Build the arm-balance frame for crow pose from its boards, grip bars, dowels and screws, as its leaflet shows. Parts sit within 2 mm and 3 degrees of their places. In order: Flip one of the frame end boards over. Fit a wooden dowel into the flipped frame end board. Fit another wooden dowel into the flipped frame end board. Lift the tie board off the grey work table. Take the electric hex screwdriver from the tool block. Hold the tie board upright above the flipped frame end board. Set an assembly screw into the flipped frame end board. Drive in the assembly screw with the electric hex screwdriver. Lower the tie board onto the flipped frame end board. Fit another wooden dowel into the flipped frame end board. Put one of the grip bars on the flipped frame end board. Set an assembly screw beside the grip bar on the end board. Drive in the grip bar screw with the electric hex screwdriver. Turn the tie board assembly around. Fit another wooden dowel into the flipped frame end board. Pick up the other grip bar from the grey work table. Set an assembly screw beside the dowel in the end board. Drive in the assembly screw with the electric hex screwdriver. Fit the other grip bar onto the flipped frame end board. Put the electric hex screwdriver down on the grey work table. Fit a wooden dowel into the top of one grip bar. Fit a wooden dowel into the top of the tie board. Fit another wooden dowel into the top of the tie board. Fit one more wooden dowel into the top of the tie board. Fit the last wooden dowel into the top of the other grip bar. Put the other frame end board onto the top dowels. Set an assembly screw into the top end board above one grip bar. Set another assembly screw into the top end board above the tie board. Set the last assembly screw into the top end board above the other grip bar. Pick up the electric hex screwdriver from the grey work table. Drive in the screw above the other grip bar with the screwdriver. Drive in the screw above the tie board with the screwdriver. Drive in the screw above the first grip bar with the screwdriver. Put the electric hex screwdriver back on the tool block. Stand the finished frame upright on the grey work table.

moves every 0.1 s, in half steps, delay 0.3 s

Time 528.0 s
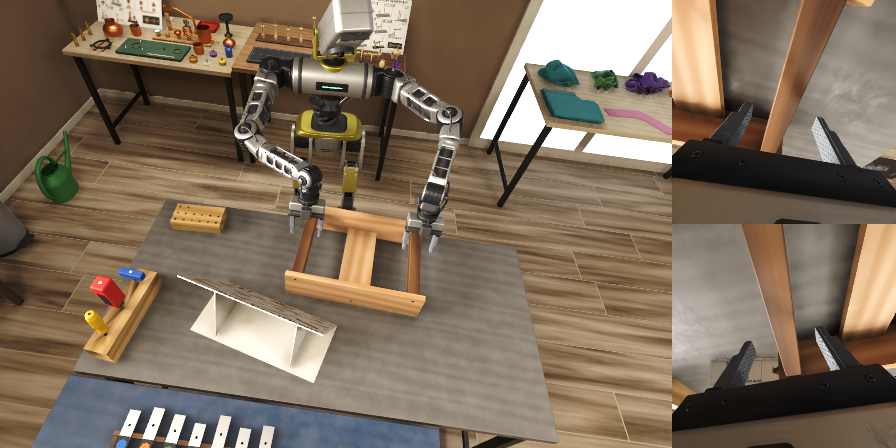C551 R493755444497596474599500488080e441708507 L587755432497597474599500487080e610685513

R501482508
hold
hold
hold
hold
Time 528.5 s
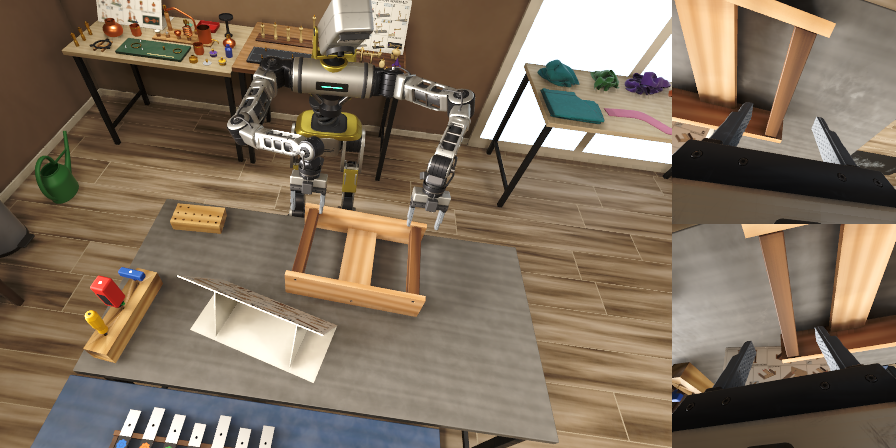C551 R493737452497596474599500488080e438702507 L587738440497597474599500487080e617675520

hold
hold
hold
hold
hold
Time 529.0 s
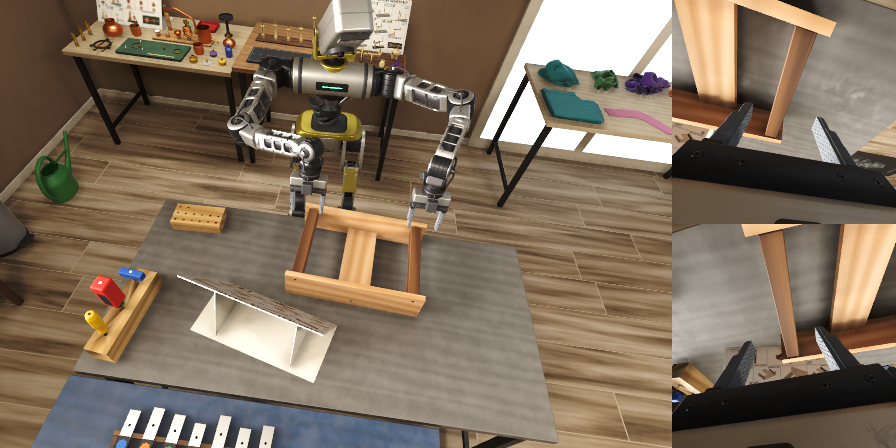C551 R493738452497596474599500488080e438702507 L587738439497597474599500487080e617675520

hold
hold
hold
hold
hold
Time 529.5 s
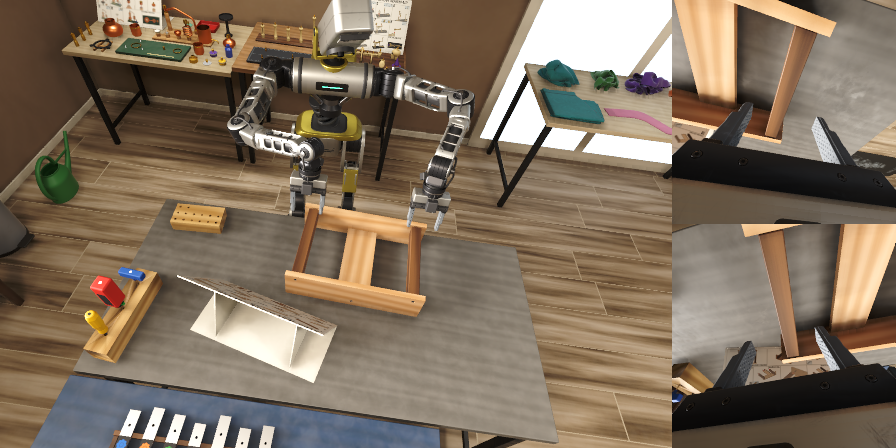C551 R493738452497596474599500488080e438702507 L587738439497597474599500487080e617675520

done
